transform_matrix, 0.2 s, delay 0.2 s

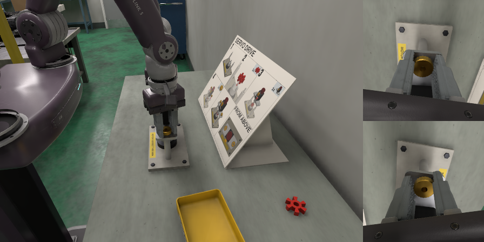R 389 -59 120, -1 -1 -100, -95 -32 1, 29. L 391 97 119, 0 0 -100, 99 -13 0, 29. Base. Camera 379 -579 489, 8 83 -55, 99 -12 -4
right matrix: 0.316 -0.949 -0.007 0.389 -0.949 -0.316 -0.005 -0.059 0.003 0.008 -1.000 0.120; gripper: 0.029
left matrix: 0.132 0.991 -0.002 0.391 0.991 -0.132 0.005 0.097 0.004 -0.003 -1.000 0.119; gripper: 0.029
base: 0.000 0.000 0.000

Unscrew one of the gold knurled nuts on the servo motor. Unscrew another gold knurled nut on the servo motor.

right matrix: 0.756 -0.655 -0.009 0.393 -0.655 -0.756 -0.007 -0.058 -0.002 0.011 -1.000 0.120; gripper: 0.000
left matrix: -0.728 0.685 -0.007 0.385 0.685 0.728 0.002 0.095 0.007 -0.003 -1.000 0.119; gripper: 0.000
